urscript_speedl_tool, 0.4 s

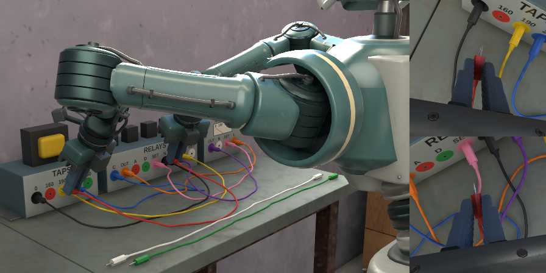R -74 388 1334, -27 88 40, 84 1 54, 12. L -275 390 1124, -44 87 24, 48 0 88, 11. Base. Camera 1253, 0 24 97, 100 0 0

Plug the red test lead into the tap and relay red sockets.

speedl(in_tool([0.021, -0.121, 0.080, 0.25, 0.00, -0.44]), a=5) # right
rq_move(255) # right
speedl(in_tool([0.040, 0.019, 0.089, -0.25, 0.00, 0.43]), a=5) # left
rq_move(255) # left
set_base([0.000, 0.000, 0.000])
